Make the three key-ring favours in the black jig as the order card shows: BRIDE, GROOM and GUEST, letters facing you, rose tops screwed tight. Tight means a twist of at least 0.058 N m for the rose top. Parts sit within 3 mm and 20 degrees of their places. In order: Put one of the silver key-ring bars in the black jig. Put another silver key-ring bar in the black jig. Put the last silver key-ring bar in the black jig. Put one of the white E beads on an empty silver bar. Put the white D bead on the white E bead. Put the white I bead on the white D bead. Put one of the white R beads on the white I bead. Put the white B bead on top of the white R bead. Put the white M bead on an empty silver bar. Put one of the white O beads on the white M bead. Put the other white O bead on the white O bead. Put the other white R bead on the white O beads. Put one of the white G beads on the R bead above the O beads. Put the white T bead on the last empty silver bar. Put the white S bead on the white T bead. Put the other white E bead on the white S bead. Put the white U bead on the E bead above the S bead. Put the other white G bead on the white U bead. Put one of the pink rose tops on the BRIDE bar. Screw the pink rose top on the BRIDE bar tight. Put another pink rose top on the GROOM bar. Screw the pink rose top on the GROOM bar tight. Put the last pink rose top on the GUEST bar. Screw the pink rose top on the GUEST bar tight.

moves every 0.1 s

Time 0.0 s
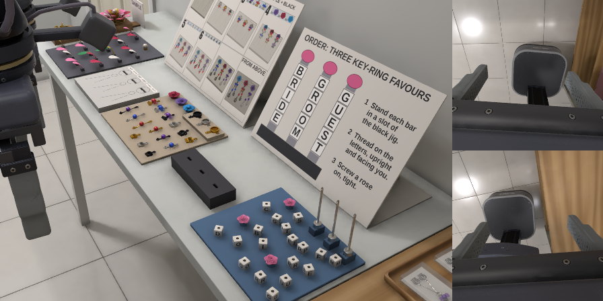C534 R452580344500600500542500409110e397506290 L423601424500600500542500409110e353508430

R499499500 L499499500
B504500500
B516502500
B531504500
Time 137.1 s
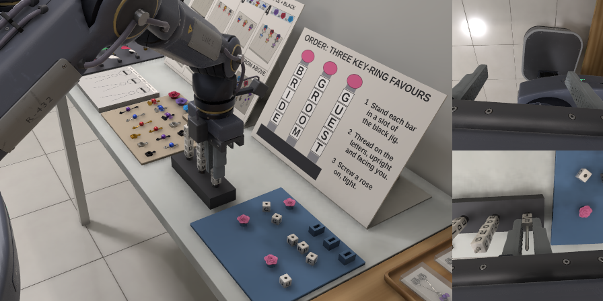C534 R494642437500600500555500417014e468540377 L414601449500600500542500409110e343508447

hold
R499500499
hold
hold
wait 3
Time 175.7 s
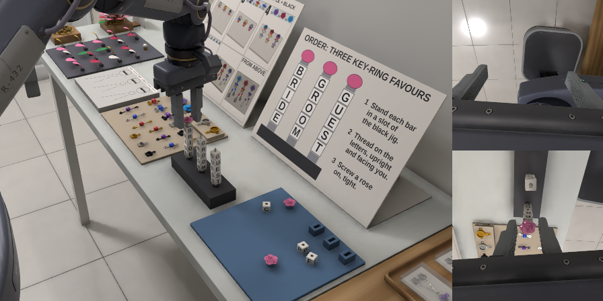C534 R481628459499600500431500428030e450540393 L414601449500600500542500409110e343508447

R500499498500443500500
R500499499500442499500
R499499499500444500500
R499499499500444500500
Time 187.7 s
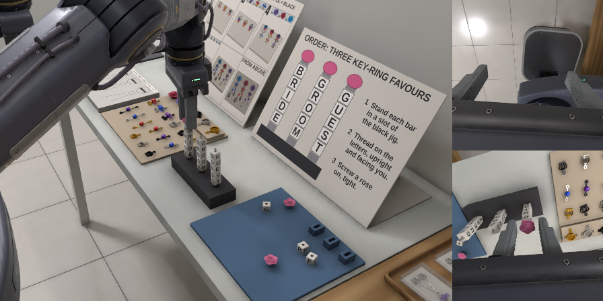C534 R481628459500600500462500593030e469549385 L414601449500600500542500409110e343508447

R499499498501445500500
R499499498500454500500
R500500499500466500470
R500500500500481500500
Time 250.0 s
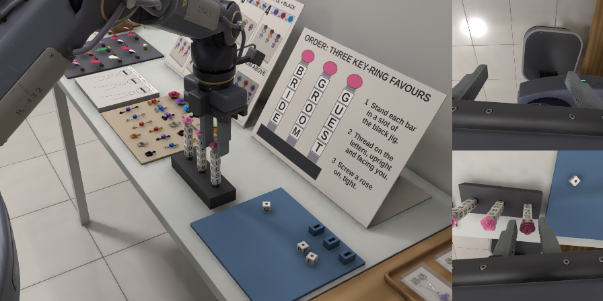C534 R495628437500600500568499426030e467534373 L414601449500600500542500409110e343508447

R499499499500443500500
R499499499500443500500e514510490
R500499499500445500500
R500499499500443500500
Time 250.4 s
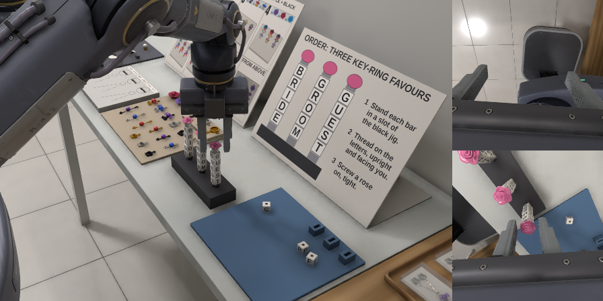C534 R495628437500600500599500514030e473538369 L414601449500600500542500409110e343508447

R499499499500444500500
R499499499500443500500
R499499499500445500500
R499499499500445500500
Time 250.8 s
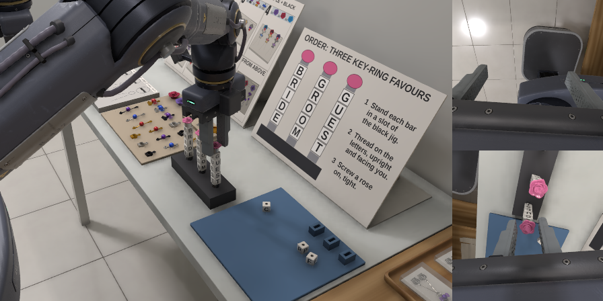C534 R495628437500600500556500583030e477541366 L414601449500600500542500409110e343508447

R499500499500444500500
R500500499500443500500
R500499499500444500500
R500499499500443500500e510512495
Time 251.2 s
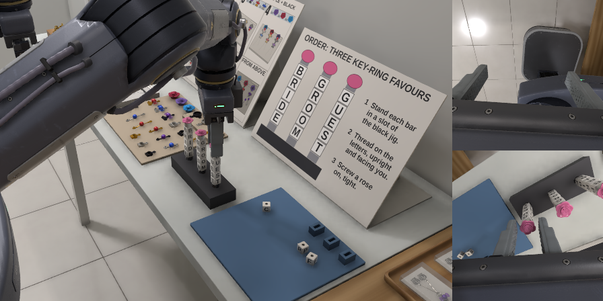C534 R495628437500600500475500597030e480545364 L414601449500600500542500409110e343508447

R499499499500443500500
R499499499500445500500
R499499499500455500500
R499499499500466500470
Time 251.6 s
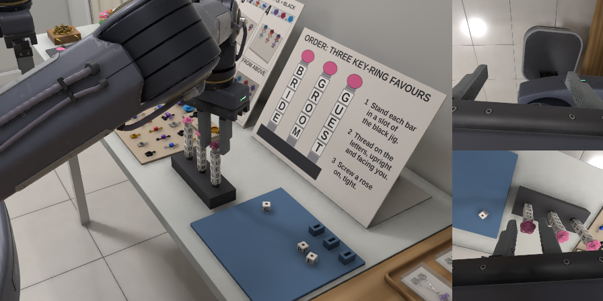C534 R494628437500600500414500551030e483549362 L414601449500600500542500409110e343508447

R499500499500481500500
R500500499500494500500
hold
hold
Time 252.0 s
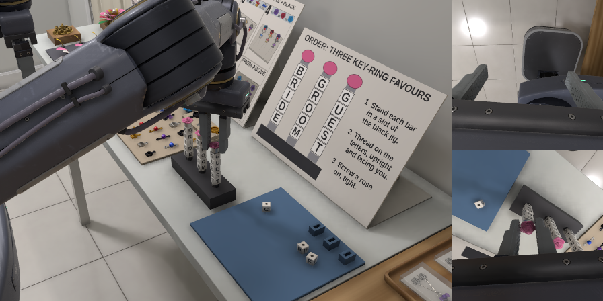C534 R494628437500600499407500536021e484550362 L414601449500600500542500409110e343508447

hold
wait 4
R500500499500514500500
R500500499500531500500
R500500499500544499500e496495502
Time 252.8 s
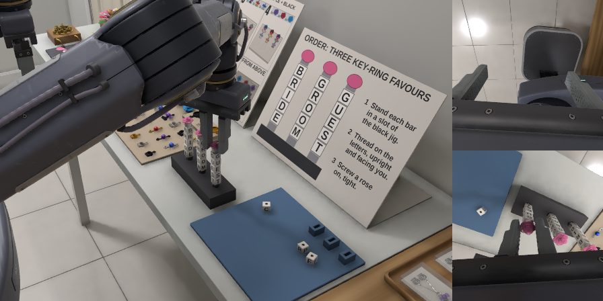C534 R495628437499600500417500556021e483549362 L414601449500600500542500409110e343508447

R500500499500552499500
R500500499500556499500
R500500499500557500500
R499500499500557500500
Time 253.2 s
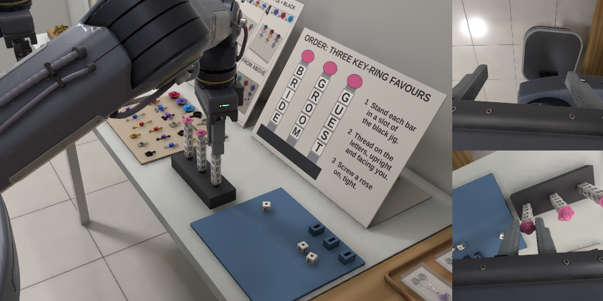C534 R495628437500600500473500596021e480545364 L414601449500600500542500409110e343508447

R499500499500557500500
R499500499500558500500
R499500499500557500500e493493506
R499500499500558500500
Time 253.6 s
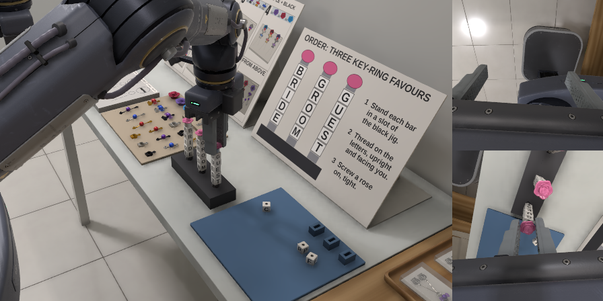C534 R495628437500600500563500578021e476541366 L414601449500600500542500409110e343508447

R500500499500558500500
R500500499500556500500
R500500499500557500500
R500500499500556500500
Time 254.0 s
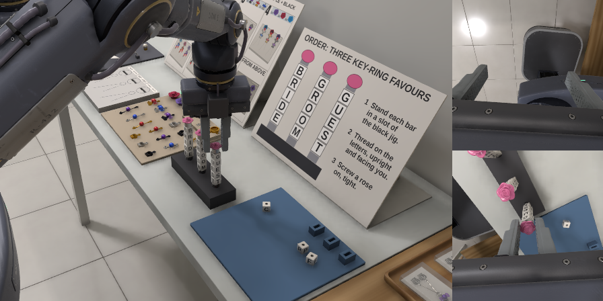C534 R495628437500600500600500503021e472537369 L414601449500600500542500409110e343508447

R500500499500557499500
R500500499499557499500
R500500499500558500500
R500500499500557500500e490496507
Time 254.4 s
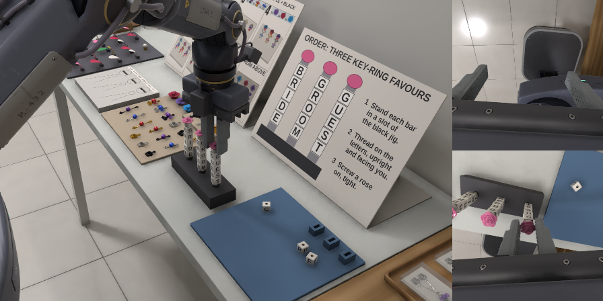C534 R495628437500600500568500427021e467534373 L414601449500600500542500409110e343508447

R500500499500557499500
R499500499500557499500
R499500498500558500500
R499500499500556500500
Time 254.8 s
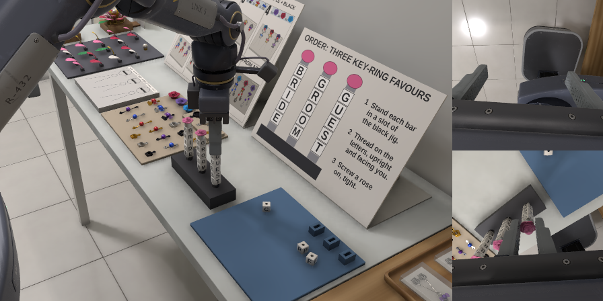C534 R495628437500600500488500401021e461532377 L414601449500600500542500409110e343508447

R499500499500556500500
R499500499500556500500
R500500499500556500500
R500500499500557500500
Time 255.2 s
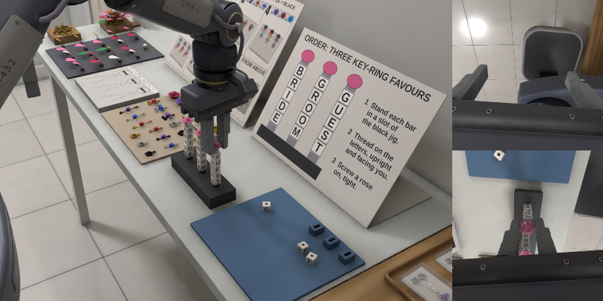C534 R495628437500600500424500435021e455531381 L414601449500600500542500409110e343508447

R499500499500554500500
R499500499500541499500
R500500499500527499500e496500504
R500500499500520500500
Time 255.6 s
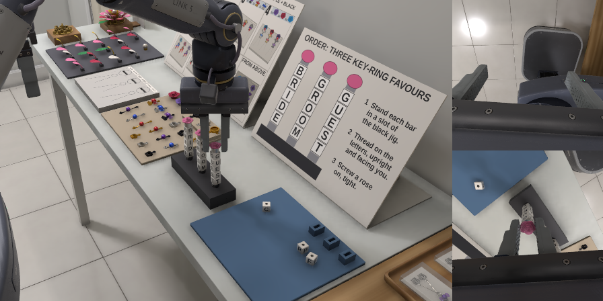C534 R494628437500600500400500502021e451531385 L414601449500600500542500409110e343508447

R500500499500518500500
R500500499500518500500
R500500499500518499500
R500500499500516499500
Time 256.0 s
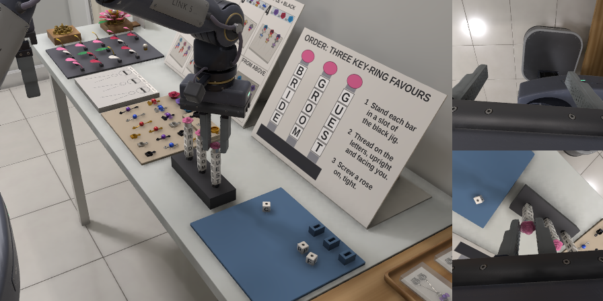C534 R495628437500600500405500530021e449531386 L414601449500600500542500409110e343508447

R500500499500512499500
R500500499500510500500
R500500499500510500500
R500500498500510499500
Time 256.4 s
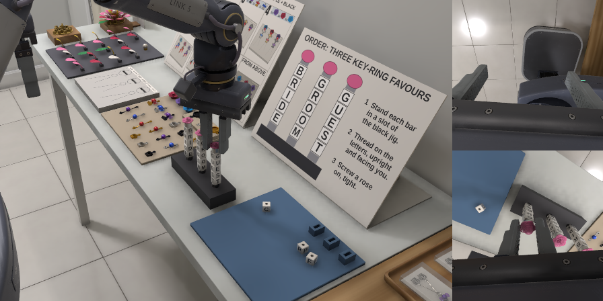C534 R495628437499600499410500544021e448531388 L414601449500600500542500409110e343508447

R500500498500510499515e493501505
R500500499500506500509
R500499499e494502505
R500499498500500499500
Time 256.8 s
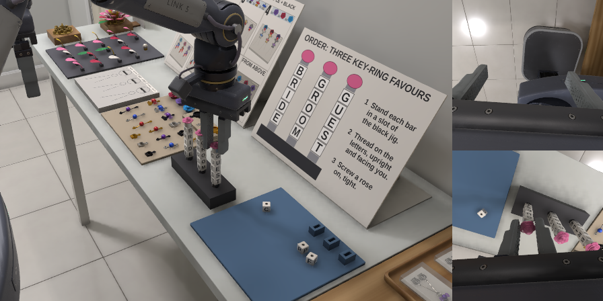C534 R495628437499600500416500554021e446532389 L414601449500600500542500409110e343508447

hold
R499499499
hold
hold
R499500499500485500500
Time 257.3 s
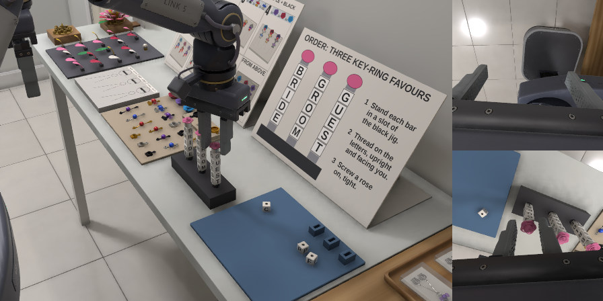C534 R495628437500600500416500554030e445532390 L414601449500600500542500409110e343508447

R499500499500469500500
R500499499500457500500
R500499499500448501500
R500499499501444501500
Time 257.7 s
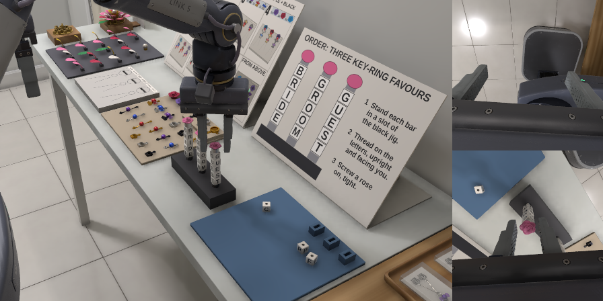C534 R495628437500600499400500506030e449531386 L414601449500600500542500409110e343508447

R499499499501443500500
R499499499500443500500
R499499499500443500500
R500499499500444500500
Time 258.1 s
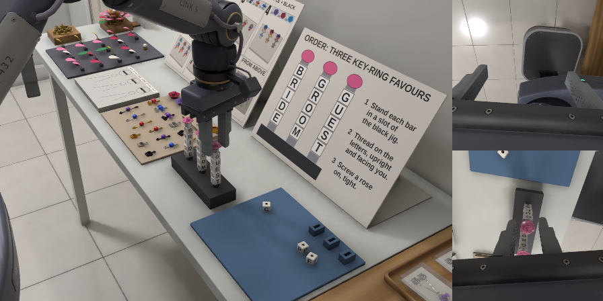C534 R494628437500600500437500422030e455531381 L414601449500600500542500409110e343508447

R499499499500443500500
R499499499500442500500
R499500499500444500500
R500500499500444500500
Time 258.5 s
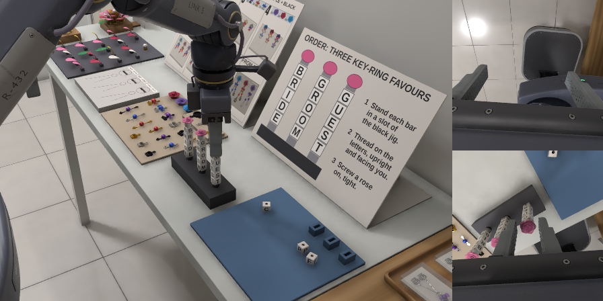C534 R494628437500600500518500402030e461532377 L414601449500600500542500409110e343508447

R500499499500443500500
R499499499500444501500
R499499499500442500500
R500500499500443500500
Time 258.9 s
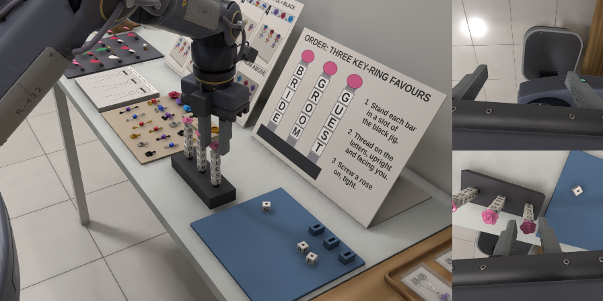C534 R494628437500600500586500450030e467534373 L414601449500600500542500409110e343508447

R499499499500444500500
R499500499500443500500e515510490
R499500499500444500500
R500500499500442500500
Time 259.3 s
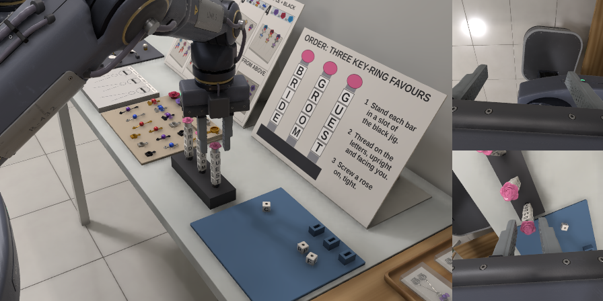C534 R494628437500600500595500532030e472538369 L414601449500600500542500409110e343508447

R500499499500443500500
R499499499500443500500
R499499499500444500500
R499500499500443500500
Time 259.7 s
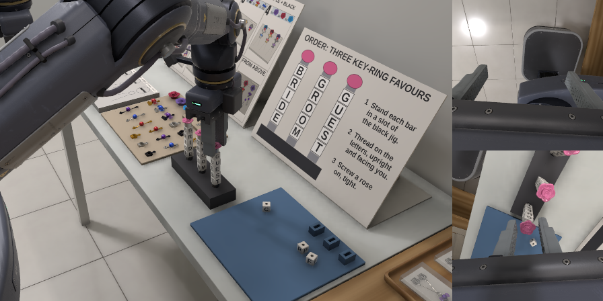C534 R494628437500600500538500592030e477541366 L414601449500600500542500409110e343508447

R500500499500443500500
R500500498500442500500
R499499499501444500500
R499499499500444500500
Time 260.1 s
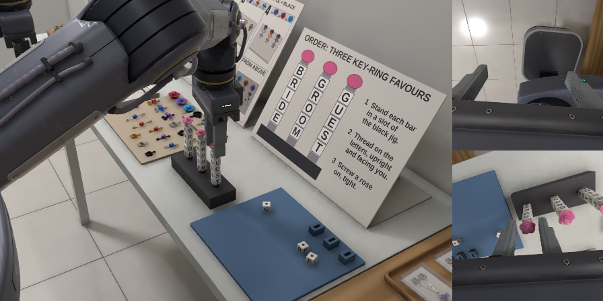C534 R494628437500600500455500589030e480545364 L414601449500600500542500409110e343508447

R499499499500445500500
R500500499500454500500e508511496
R500499499500466500470
R500499499500482500500
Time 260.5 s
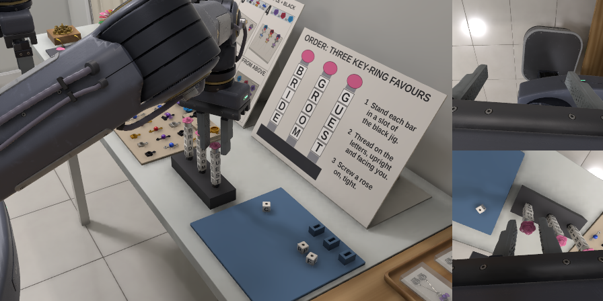C534 R495628437500600500411500545030e483549362 L414601449500600500542500409110e343508447

R499500499500494500500
hold
hold
hold
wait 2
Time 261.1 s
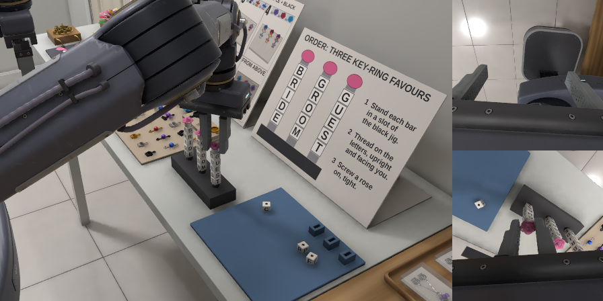C534 R495628437500600500407500536021e483549362 L414601449500600500542500409110e343508447

R499500500500515500500
R499500500500531500500
R499500499501544500500
R499500499501552500500
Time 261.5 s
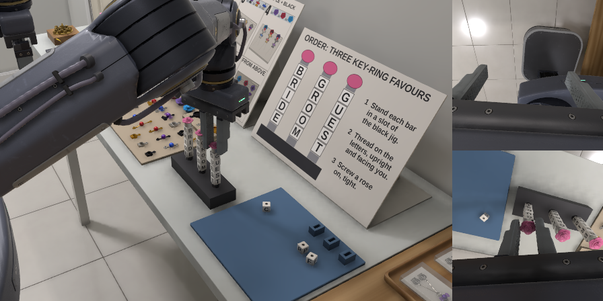C534 R495628437500600500428500569021e482547363 L414601449500600500542500409110e343508447

R499500499500556500500
R499500500500557500500
R499500500500557500500e493493504
R500500499500557500500
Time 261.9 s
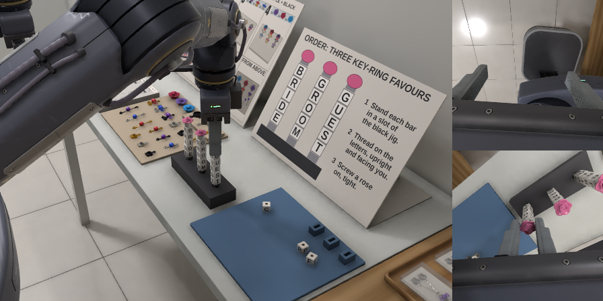C534 R494628437500600499505501600021e478543365 L414601449500600500542500409110e343508447

R500500499501556500500
R500500499500557499500
R499500500500557499500
R500500500500557500500
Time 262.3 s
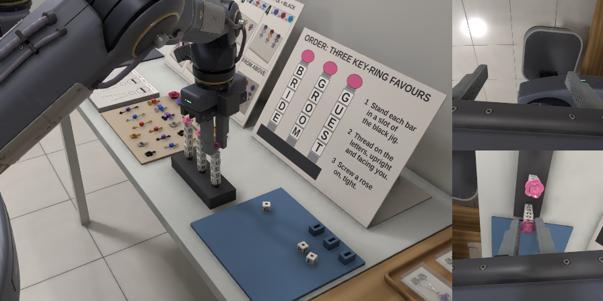C534 R494628437500600500578500562021e474539368 L414601449500600500542500409110e343508447

R500500499500557500500
R500500499500557499500
R500500499500556499500
R500500499500557500500e491495506
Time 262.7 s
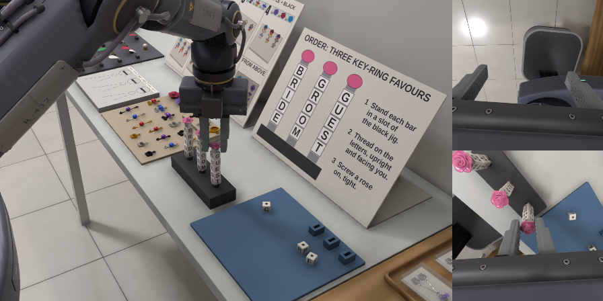C534 R494628437500600500598500481021e469535372 L414601449500600500542500409110e343508447

R500500499500556500500
R500500499500557499500
R499500499500557499500
R499500498500558500500
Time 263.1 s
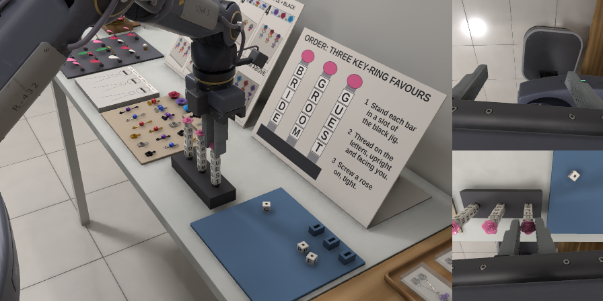C534 R494629437500600500550500414021e464533375 L414601449500600500542500409110e343508447

R499500498500557500500
R499500499500557500500
R499500499500557500500
R499500499500556500500
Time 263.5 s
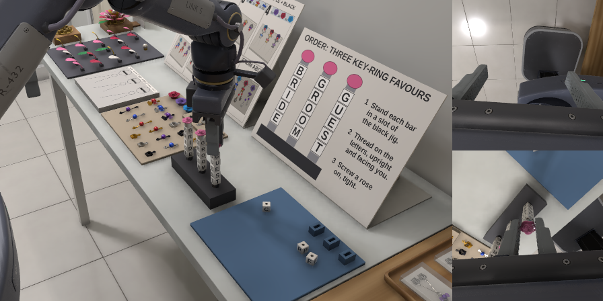C534 R494629437500600500478500402021e458531379 L414601449500600500542500409110e343508447

R499500499500556500500
R499500499500555500500
R499500499500541500500
R499500499500527500500
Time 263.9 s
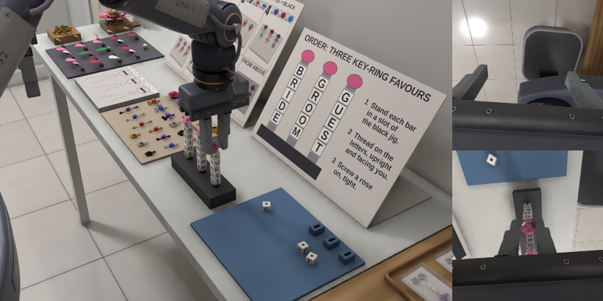C534 R494629437501600500412500453021e452531384 L414601449500600500542500409110e343508447

R499500498500521501500
R499500498500518501500
R499500499500518500500
R499500499500518500500
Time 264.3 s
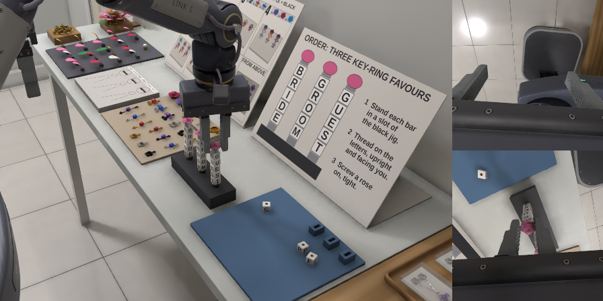C534 R494629437500600500403500477021e450531385 L414601449500600500542500409110e343508447

R499500499500519500500
R499500499500519501500
R499500499500519501500e499501502
R499500499500518500500
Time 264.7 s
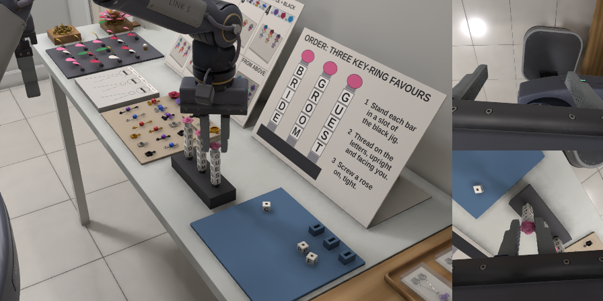C534 R495629437500600500400500506021e448531387 L414601449500600500542500409110e343508447

R499500499500519500500
R499500499500519500500
R499500499500515500500
R499500499501512501500
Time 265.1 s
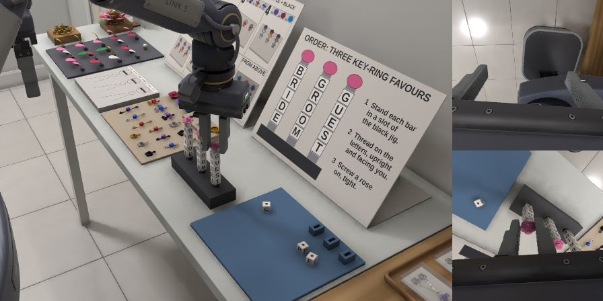C534 R494629437501600499406501535021e446531389 L414601449500600500542500409110e343508447

R499500499501511501500
R499500499500510500500
R499500499500510500500
R499500499500510500500
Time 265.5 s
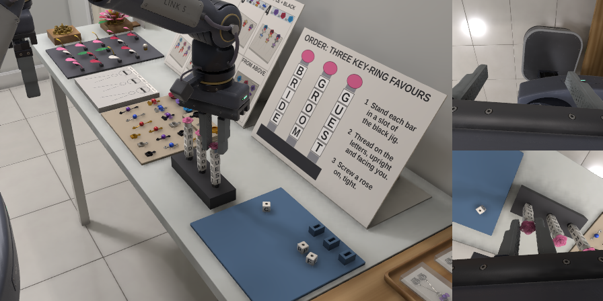C534 R494629437501600500412501547021e445531389 L414601449500600500542500409110e343508447

R499499499500496500500
hold
hold
R500499499
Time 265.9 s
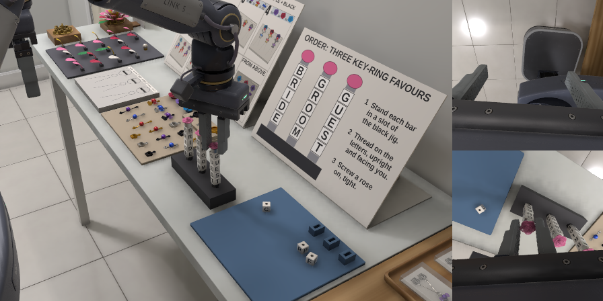C534 R494629437501600499411501546021e445531389 L414601449500600500542500409110e343508447

hold
hold
R500499499500514500500e493502506
R500499499501525500500e485506513
R499499499501518500500
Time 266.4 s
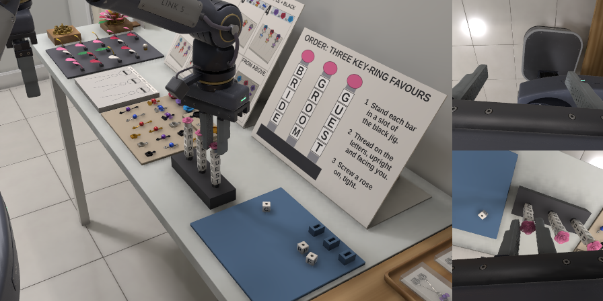C534 R494629437500600499418500557021e442532392 L414601449500600500542500409110e343508447

hold
hold
hold
R499499499500501500500
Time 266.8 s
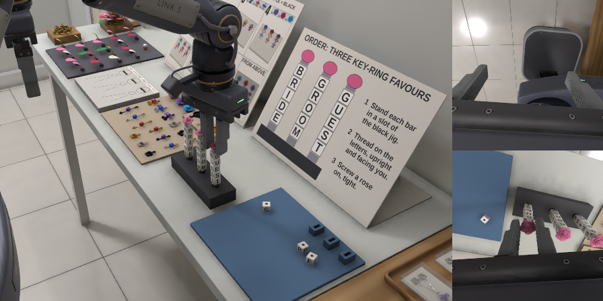C534 R494629437500600500424500565021e441533393 L414601449500600500542500409110e343508447

R499499499500501500519
hold
Re497502504
R500493499e493501505
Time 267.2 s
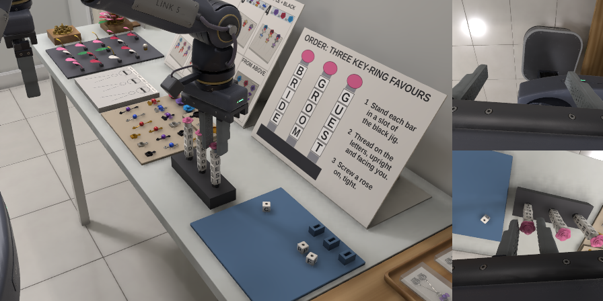C534 R494628437500600500425501566032e440533393 L414601449500600500542500409110e343508447

R500484499e490499503
R497473497500494500500e487493499
R492462495500484500500e487483490
R487465492500472500500e491478483
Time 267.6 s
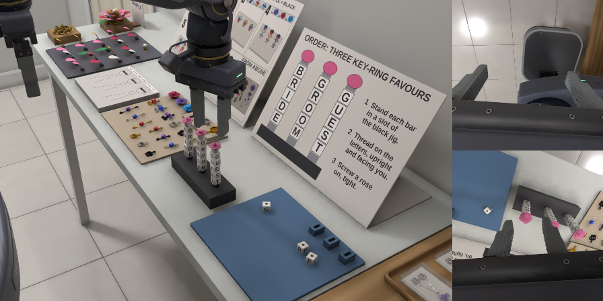C534 R493618437501600500418501557040e435529392 L414601449500600500542500409110e343508447

R484476488500462500500e494478480
R481484487500457501500
R481487487500456501500e500479475
R482489488500457500500e501481475
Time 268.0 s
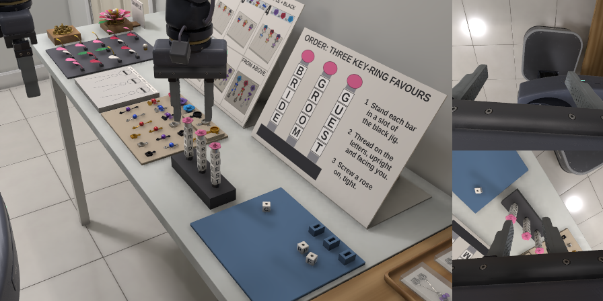C534 R485609431500600500400500492040e433520382 L414601449500600500542500409110e343508447

R483490488500460500500e501484477
R486492491500469500500
R491494494500480500500
R495497496499489500500
